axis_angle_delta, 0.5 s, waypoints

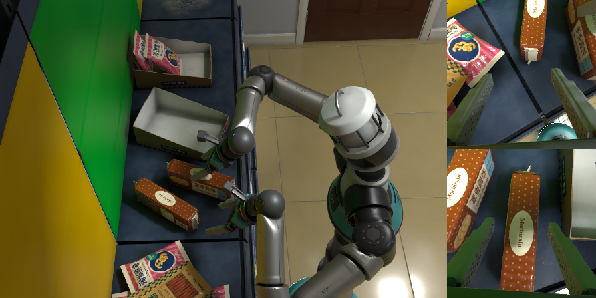R 453 -132 1314, 53 -22 -82, -38 -92 -1, 69. L 404 60 1353, 58 -27 -77, -42 -91 0, 75. Camera 358 757 2643, 2 -58 -81, -100 2 -3

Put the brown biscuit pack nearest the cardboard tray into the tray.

right position: 1.9 -0.8 -6.2; rotation: -0.90 0.05 -0.44 0.1; gripper: 6.0
left position: 0.0 0.0 0.0
